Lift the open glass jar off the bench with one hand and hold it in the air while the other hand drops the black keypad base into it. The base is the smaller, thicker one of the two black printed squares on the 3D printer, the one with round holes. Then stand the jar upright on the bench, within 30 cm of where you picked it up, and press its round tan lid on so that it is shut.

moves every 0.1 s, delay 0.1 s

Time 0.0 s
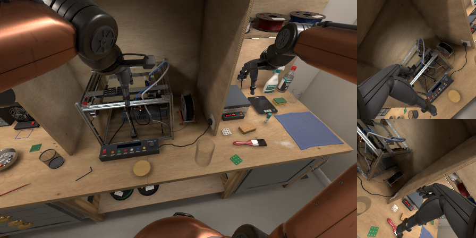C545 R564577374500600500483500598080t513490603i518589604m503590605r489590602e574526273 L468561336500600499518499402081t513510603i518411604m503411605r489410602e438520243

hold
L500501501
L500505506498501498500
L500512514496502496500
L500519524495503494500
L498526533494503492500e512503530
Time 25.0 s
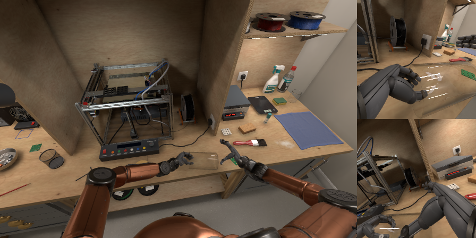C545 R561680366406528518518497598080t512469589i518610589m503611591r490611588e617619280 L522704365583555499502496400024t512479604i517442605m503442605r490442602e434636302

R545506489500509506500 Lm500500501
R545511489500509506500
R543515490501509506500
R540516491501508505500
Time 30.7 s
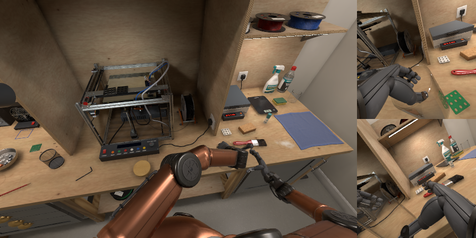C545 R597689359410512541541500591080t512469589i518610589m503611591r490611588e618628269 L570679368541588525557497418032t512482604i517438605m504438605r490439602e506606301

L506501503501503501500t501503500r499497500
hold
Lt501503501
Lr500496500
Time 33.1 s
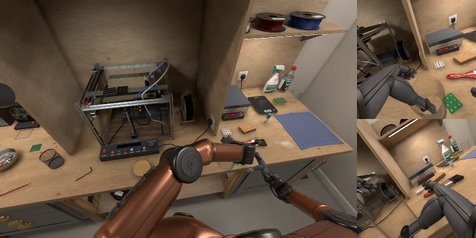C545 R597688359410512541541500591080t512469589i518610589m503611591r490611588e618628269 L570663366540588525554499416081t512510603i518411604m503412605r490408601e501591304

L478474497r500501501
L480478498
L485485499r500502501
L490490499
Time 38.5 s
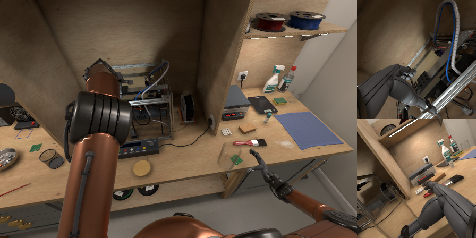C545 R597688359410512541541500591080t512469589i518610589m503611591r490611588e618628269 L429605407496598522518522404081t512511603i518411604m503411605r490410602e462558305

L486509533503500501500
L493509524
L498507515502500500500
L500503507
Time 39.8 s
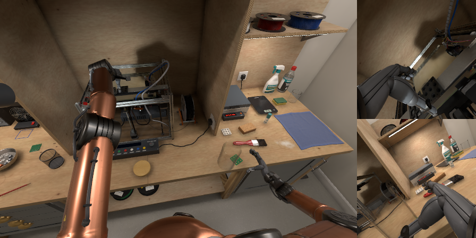C545 R597688359410512541541500591080t512469589i518610589m503611591r490611588e618628269 L423609421495597525519526405081t512511603i518411604m503411605r490410602e450577313

R492505502500499500500 L500505501
R485508504500498500500 L499510502501500500500
R478508507500498500500 L498514503
R471507510 L499517503501500500500
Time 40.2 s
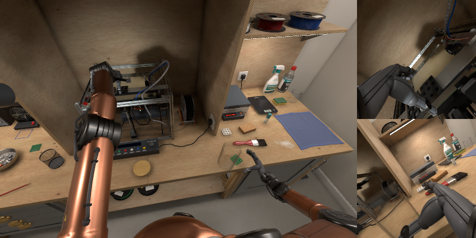C545 R591691361409512539539500592080t512469589i518610589m503611591r490611588e616631271 L423614422495596526518526405081t512511603i518411604m503411605r490410602e450579313

R468505512500499500500 L499518503
R470502512 L500516502501500500500
R475501510 L499514501
R482500507 L500510500
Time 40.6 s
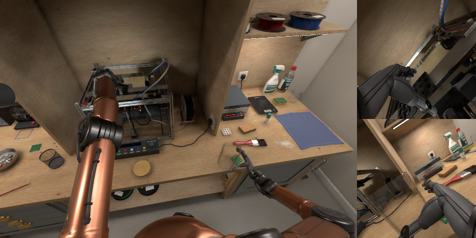C545 R578693365408512538538500592080t512469589i518610589m503611591r490611588e614634273 L423621423495596527518528406081t512511603i518411604m503411605r490410602e450581314

R488499505 L500507500
R493499503 L500504500
R496500502
R498500501
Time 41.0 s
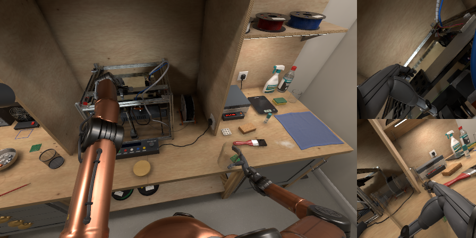C545 R575693367408512538538500592080t512469589i518610589m503611591r490611588e613635274 L422623423495596527518527406081t512511603i518411604m503411605r490410602e450582314

hold
Ri500495504m500495504r500495504 L500500500t500495501i500507501m500507500r500506500
Lt500488501i500515501m500513500r500512500
Ri500495504m500495504r500496504 Lt500486501i500514501m500513500r500511500
Ri500496503m500495504r500496504 Lt500487500i500511500m500513500r500511500
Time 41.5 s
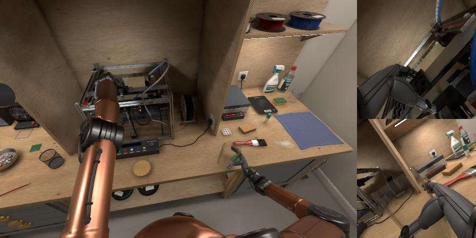C545 R574693367408512538538500592080t512469589i518606593m503607594r490607591e613635274 L423623423495596527518527406069t513503604i518422606m503420605r490419602e450583314

Ri500496503m500495504r500496504 Lt500494500i500504500m500505500r500510500
Ri500496503m500495503r500494504 Lt500495500i500504500m500505500r500504500
Ri500496503m500495503r500494504 Lt500495500i500502500m500501500r500504500
Ri500496503m500495503r500494504 Lt501487499i500507500m500504500
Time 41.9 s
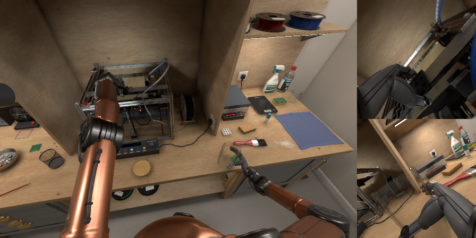C545 R574693367408512538538500592080t512469589i518602596m503602598r490602595e613635274 L422623423495596527518527406053t513494604i517429605m503428605r490428602e450583314

Ri500496503m500496503r500495503 Lt500496500i500502500m500501500
Ri500496503m500496503r500494503 Lt500501500i500500499m500501500
Ri500501499m500495503r500494503 Lt499503500
Ri500501499m500495503r500495503 Lt499502500
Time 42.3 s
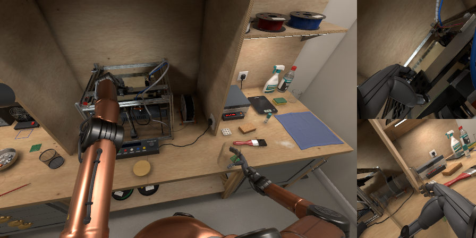C545 R574693367408512538539500592080t512469589i518598599m503597602r490595599e613635274 L422623423495596527518527406047t513490604i518430605m503430605r490429602e450583314

Rr499500500
Rt500508506i500491504m500497500r500498501 Li500500501
Rt500519512i500483506m500493500r500495501
Rt501521512i499483505m500492500
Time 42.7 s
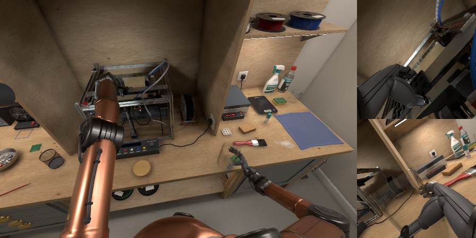C545 R574693367408512538539500592080t512470589i518597599m503593604r489593601e613635274 L422623423495596527518527406049t512492604i518430605m503430605r490430602e450583314

Rt500512506i500491503m500493501r500495501
Rt500508503i500489504m500490503r500493502 Lt500499500
Rt500505502i500490504
Rt499509503i500487505m500488502
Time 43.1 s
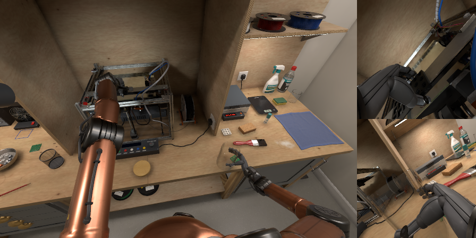C545 R574693367408512538539500592080t513482599i518589603m503588605r490588602e613635274 L422623423495596527518527406049t512492604i517430606m503430605r490430602e450583314

Ri499487504
R499499500t498511503i499485503 L500499499t501499501
R499498500i499483504 L500496499
R499496500t497513504m500490500 L500492498
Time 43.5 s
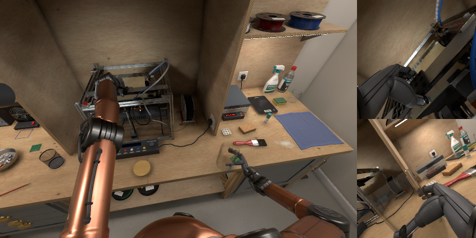C545 R574693367408512538539500592080t514481599i518588604m503586606r490586603e613635274 L422623423495596527518527406049t512492604i517430606m503430605r490430602e450582314

R496494501500499500500 L500484495t500499500r500504500
R491491502500498500500t498514504i500483504m501489500r500496501 L501477490499501500500t500493499i500503500m500502500r500505500
R482490503500497500500 L504471483499502501500t500485498i500508499m500504499r500502500e517465491
R475491505500495500500t500515504i499481504m501488500r501495501 L507470476498503501500t501480497i500511499m500506499r500503499
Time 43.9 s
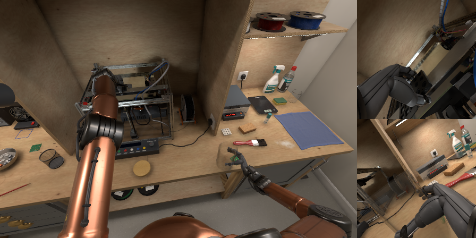C545 R572691367408512537537500593080t511481599i518589604m503586606r489586603e613634274 L423617421495596527518527405048t513491605i517430606m503430605r490431603e452576312

R468492506500494500500t500516504i499479504 L511473468498503500500t500488498i500507499m500504499r500502499
R463491505500493500500 L516481462497503500500t499495500i500504500m500502500r500502500
R461488503500493500500t501517505i499479504m501487501r501494501 L522490459497504500500t499499500i500503500m500501500r500501500
R462486501500493500500t501518505 L528497458496504500500t499501501i500502500
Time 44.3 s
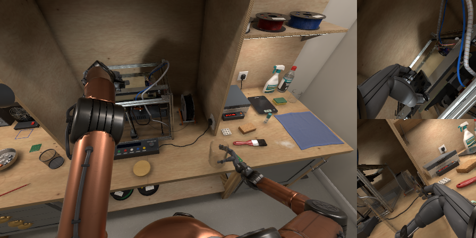C545 R559688369405512529529500596080t511481599i518587605m503586606r489586603e612634278 L428606408496597524513525404043t514486604i518431605m503431605r490431602e461555304

R463483499500492500500t501520505i499478503m501486500r500493501 L534501460496504500500t499501500i500501500m500501500r500501500e519467470
R464480497500492500500 L537502464496504500500t499501500m501500500
R464480496500493500500t501522505i499477503m501486500 L540504468496503500500i500500499
R463481495500493500500 L541505470497503500500t500501500m500499500
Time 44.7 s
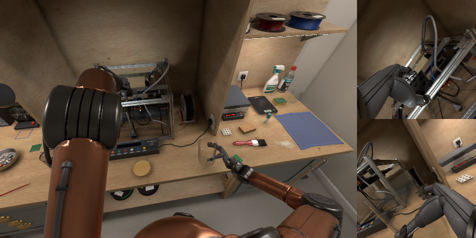C545 R542681368402513518518500598080t512481599i518586605m503586606r489585603e611632282 L443606392497598520507520402047t513490604i518431606m503431605r490431602e468540290

R462483495500492501500 L542509473497504500500i500499500
R461486495500492501500t500523505m501485500r501492501 L542515476497504500500
R460489495500493500500 L542521480497504500500t500499500i500501500m500501500
R461491495500493500500 L542525483497504500500t500498500i500502500m500502500
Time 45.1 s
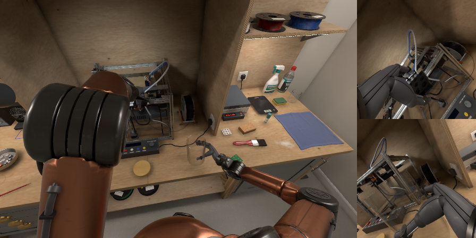C545 R524674366401512506506501600080t513481599i518586605m503586606r489585603e608632288 L464612379498599515501515401049t513491604i518430605m504430605r490431602e476534281

R466492495500494500500 L541527484496504499500t500497500
R471493496500495500500 L541528484496504499500
R480496497500496500500 L541528485497504500500t500498500
R488497498 L542528485498503500500t500499500
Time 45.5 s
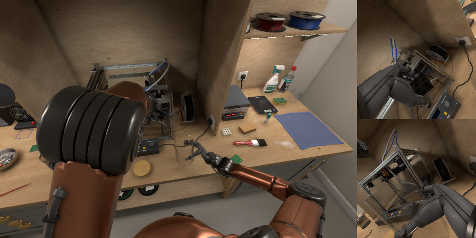C545 R511672363401512498498501600080t513481599i518586605m503586606r489585603e605634291 L480622373500599511496511401047t513491604i518431605m504431605r490431602e480535281

R495498499500499500500 L542528485497503500500
L541527485497504500500
Rt499523505i499478503m501484500r501491502 L538524486498504499500
L530520488498503499500
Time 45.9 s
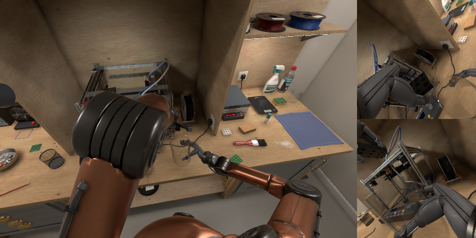C545 R507671363401512495495500600080t513481599i518586605m503586606r489585603e604634293 L498634367500600507490507401047t513491604i518431605m504431605r490431602e486539283

L521514492
R500499499 L514508495499501500500
L507503497
hold
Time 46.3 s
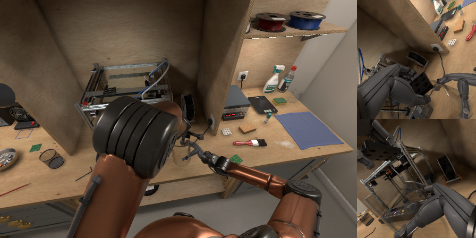C545 R507671363401512495495500600080t513481599i517586605m503585606r489585604e604634293 L509641364500600504487504401047t513491604i518431605m504431605r490431602e491542284

Rr501492501
hold
L500500499e494499503
R500499499500500501500 L499502499e490499505
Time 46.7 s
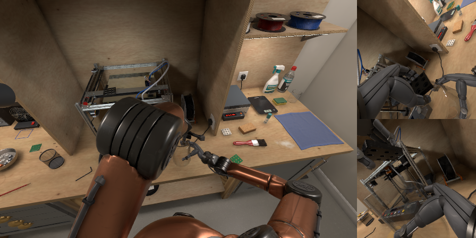C545 R507671363401512495496500600080t513481599i517586605m503585606r489585604e604634293 L509641364501600504487504401047t513491604i518431605m504431605r490431602e491542284

R500500500501500502500 L496504498
R500500500501500503500 L495508497
R500499499501500504500 L494511496
R500499499501500504500 L493512495
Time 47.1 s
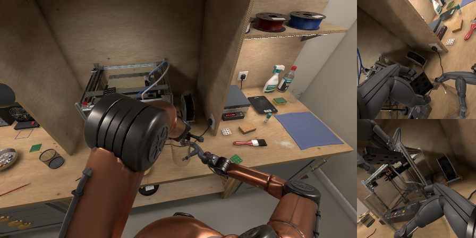C545 R508671363401510496496499600080t513481599i517586605m503585606r489585604e603635293 L508643363500600504487504401047t513491604i518431605m504431605r490431602e485542288

R500499500501500503500 L493512495
L495509496
L497506497
L499502498
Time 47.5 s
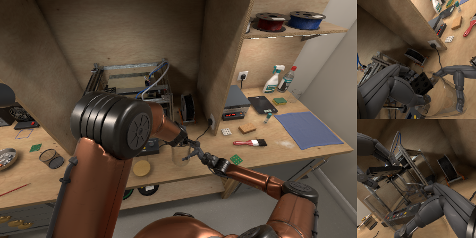C545 R508671363400506496496498600080t513481599i517586605m503585606r489585604e603636293 L505648361500600504487504401047t513491604i518431605m504431605r490431602e477544292

hold
hold
Lt499500500i500501500
Lt499504501i500494500m500498500r500499500
Lt499515500i500483497m500488499r500492499
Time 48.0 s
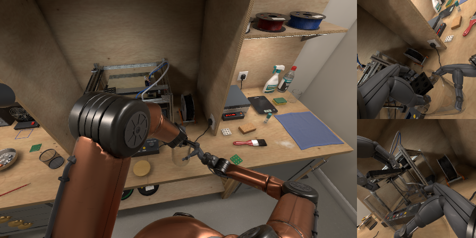C545 R508671363400506496496498600080t513481599i517586605m503585606r489585604e603636293 L505649361500600504487504401048t513491604i518430605m504431605r490431602e476544293

Lt501529494i500467490m500471494r500480497
Lt499531488i500468487m500464488r500470492
Lt500524487r500472489
Lt499514489i500490493r500480490
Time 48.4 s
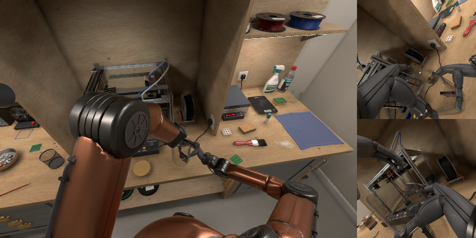C545 R508671363400506496496498600080t513481599i517586605m503585606r489585604e603636293 L505649361500600504487504401081t512525596i518395594m503396596r489402596e477544293

Lt501506494i500495496m500493495
Lt501503497r500493495
R500500499 L499500499t501498501i500504503m500503502r500501501
R500503499 L494500499500499500500i500502502m500502501
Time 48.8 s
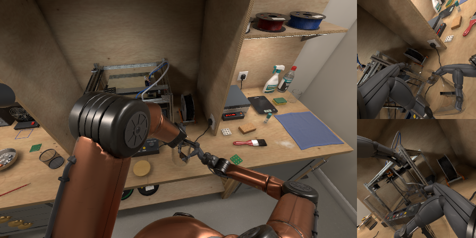C545 R508671363400506496496498600080t513481599i517586605m503585606r489585604e603636293 L505649361500600504487504401081t513531590i518390590m503390591r489391589e477544293

R500508500 L487501498500497500500t500490506i500507504m500505502
R499515500 L477504498500495500500t500498502i500501500m500501500
R499522499 L468508497500493500500t500494504i500505503m500503501
R499529499 L460513497499491500500t500503499i500499500m500500502
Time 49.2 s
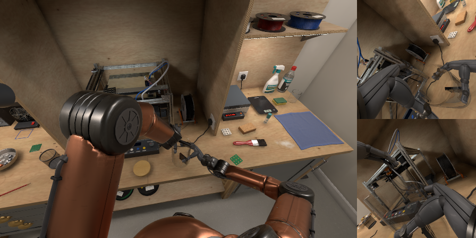C545 R507678363400506496496498600080t513481599i517586605m503585606r489585604e600639294 L496651360500600504494504400081t513525594i518396594m503394594r489394591e470544294

R500532500t498523505r501493501 L455518496499489500500t500498501i500501501m500500501
R500529500 L455523496499489500500t500490505i500506503m500503502
R500524499 L456526496500489500500t500502499i500499499m500500501
R499516499 L458530496500488500500m500499500
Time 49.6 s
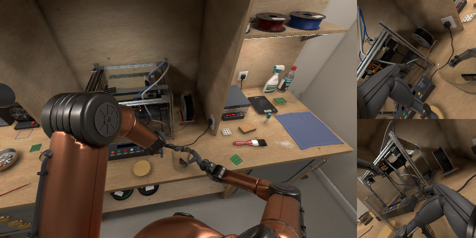C545 R508691363400505496496498600080t512481599i517586605m503586606r489585603e594644295 L476661358500600503510503401081t513520597i518399596m503396596r489394591e459549299

R499511499 L461533496499488500500
R500506500 L466537497499489500500
R501504500 L470540497500489500500i500499500
L472542498500489500500e484537517
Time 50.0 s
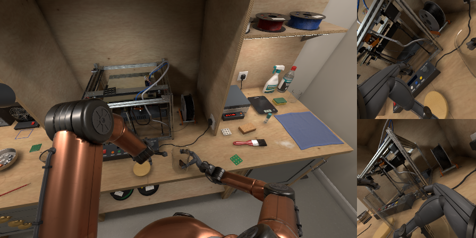C545 R507693363400505496496498600080t515481599i518586605m503585606r489585603e592646296 L463674356499600502525502403081t513526594i518395594m503394595r489394591e453557304

Re499499503 L475543498499489500500
L478540498499490500500
L482532498500492500500
L487523498500494500500
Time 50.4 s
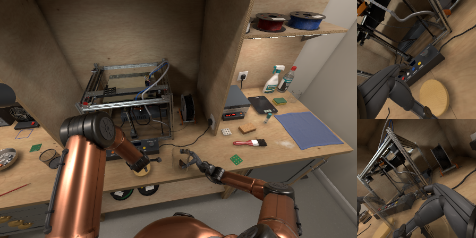C545 R507693363400505496495498600080t515481599i518586605m503585606r490585603e592645296 L452693355499600501541501409081t513527594i518395594m503394595r489394591e446575312

L492514499500496500500
L496506500
hold
L500500500
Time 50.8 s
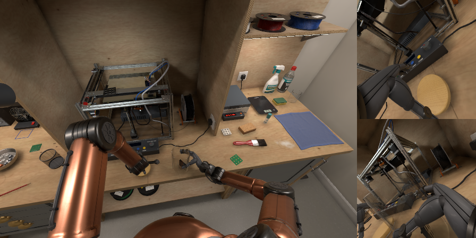C545 R507693363400505496495498600080t515481599i518586605m503585606r490585603e592645296 L449697355499600501545501411081t513527594i518395594m503394595r489394591e446579313

Rt494524505r501493501
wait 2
L500503500
L499508500
L499514499
L498519499
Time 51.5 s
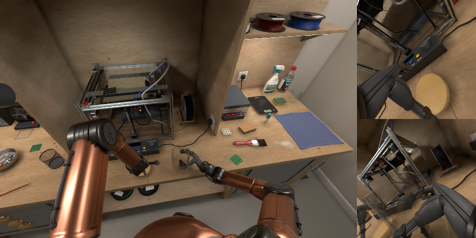C545 R507693363400505496496498600080t515481599i518586605m504585606r490585603e592645296 L449701355499600501544501410081t513527594i518395594m503394595r489394591e445582313

L498522499
L498523499
L499519499
L500513500
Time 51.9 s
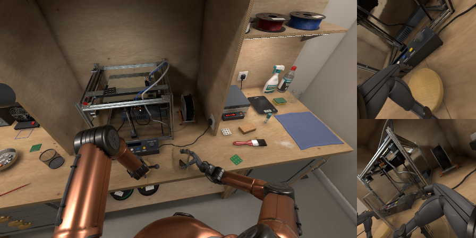C545 R507693363400505496496498600080t515481599i518586605m504585606r490585603e592645296 L448709354499600501545501410081t513527594i518395594m503394595r489394591e445589314

L500508501
L500505500
hold
hold
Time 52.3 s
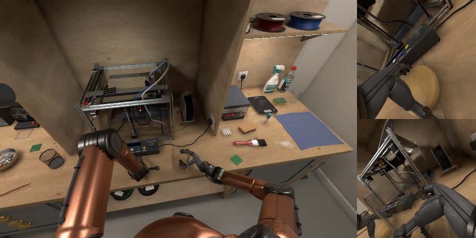C545 R507693363400505496495498600080t515481599i518586605m504585606r490585603e592645296 L449713354499600501544501410081t513527593i518395594m503394595r489394591e445594315

Lt500496503i500505504m500506504r500504503
Lt500495504
Li500506504m500506504r500504503
Lt500502498i500507504m500505503r500504503
Li500506504m500505503r500504503
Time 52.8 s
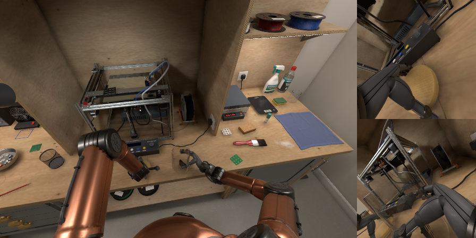C545 R507693363400505496495498600080t515481599i518586605m504585606r490585603e592645296 L449713354499600501544501410081t512523596i518399598m503400599r490398594e445594315

Li500501500m500505503r500504503
Li500499499m500505503r500504503
Lm500505503r500504503
Lm500505503r500505503
